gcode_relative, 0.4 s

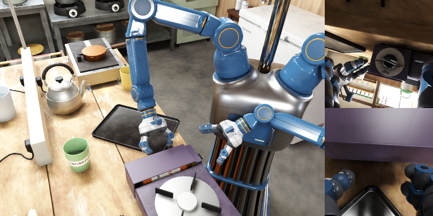R 376 -317 64, 49 50 -71, 72 -70 0, 66, tips 0 -45 116, 15 44 117, -15 44 117. L 304 -125 77, 42 -70 -58, 71 65 -28, 115, tips 0 72 116, 15 -71 117, -15 -71 117. Camera 1059 -55 819, -74 -27 -61, -35 94 1

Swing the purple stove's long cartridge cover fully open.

T1 G91 G1 X13.9 Y14.8 Z0.2 A0.0 B0.0 C0.0 S65.9
